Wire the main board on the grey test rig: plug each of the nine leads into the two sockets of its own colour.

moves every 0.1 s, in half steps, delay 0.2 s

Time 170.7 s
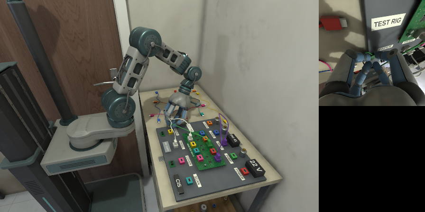C534 R511631409452579461452440436013t500483655i524500658m500515654r487500653e491536412

R493512509496508524500i492500497m500502501
R493514509496508522500i493500498m500503502r494500503
R492518508498504516500t500498501i494500499m500504502
R492520506t500499501i493500499m500502502r495500503
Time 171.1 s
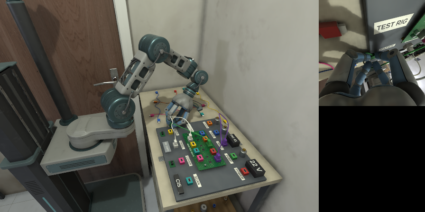C534 R511631410441571462457432441013t500483655i523500657m500515654r487500653e498544414

R496516507502500507500t500502500i494500499m500501501r496500502
R501500504500500500500i495500500
R501498502
hold
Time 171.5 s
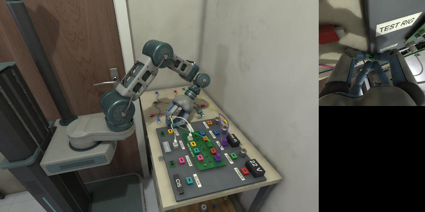C534 R510632410437567462459429442016t500479657i518500654m500514654r489500653e499547414

hold
hold
R499500504
hold
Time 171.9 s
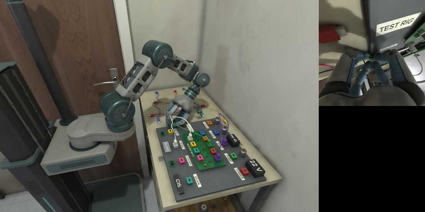C534 R510632410438568461459430442016t500479658i518500655m500514654r489500653e499547414

hold
hold
hold
hold
hold
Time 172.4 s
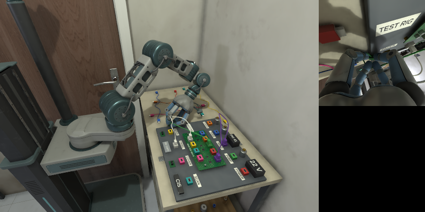C534 R510632410438568461459430442016t500478658i518500656m500514654r489500653e499546413

hold
hold
hold
hold
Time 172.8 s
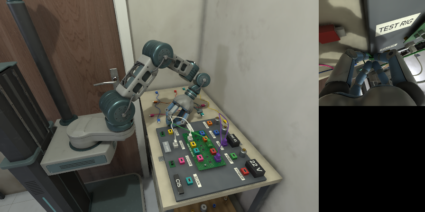C534 R510632410438568461459430442016t500478658i518500656m500514654r489500653e499546413

hold
hold
hold
hold
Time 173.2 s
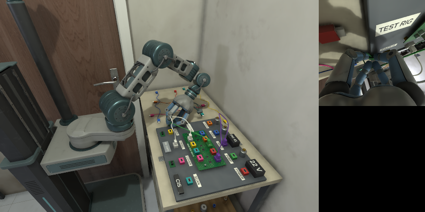C534 R510632410438568461459430442016t500478658i518500656m500514654r489500653e499546413

hold
hold
hold
hold
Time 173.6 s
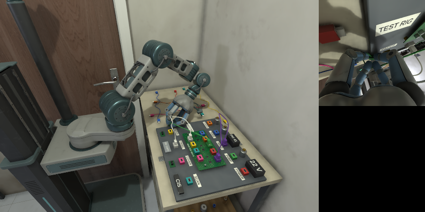C534 R510632410438568461459430442016t500478658i518500656m500514654r489500653e499546413

R499500504
hold
hold
hold
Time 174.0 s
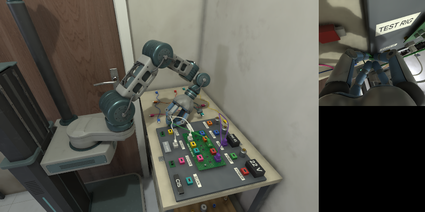C534 R510632410438568461459430442016t500478658i518500656m500514654r489500653e499547413

hold
Ri496500499
hold
R499502502
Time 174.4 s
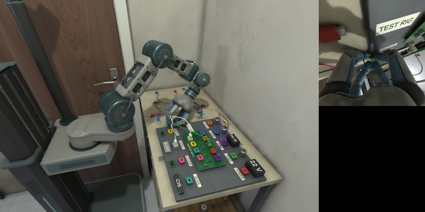C534 R510632410438568461459430442016t500479658i519500656m500513654r489500653e499547414

Ri496500499m500503502
Rr494500503
hold
Ri497500499
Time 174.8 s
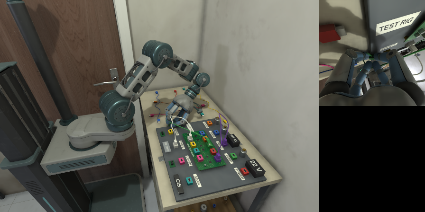C534 R510632410438568461458429443016t500479658i519500656m500514654r489500653e499547414

Rt500503499i497500500m500504502
Ri498500500m500503501r496500502
hold
R502502499m500502501r498500501
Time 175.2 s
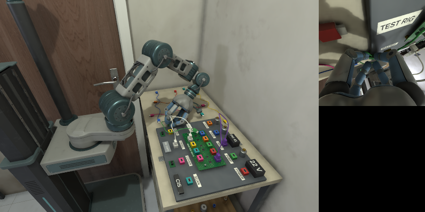C534 R510632411438568461458429443020t500478658i519500657m500517656r483500656e499547414

Rt500503499i499500500r498500501
hold
Rm500501500
hold
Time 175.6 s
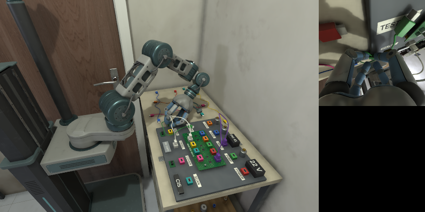C534 R510632411438568461458429443022t500478658i519500657m500518657r481500657e499547414

hold
Rr499500500
hold
hold
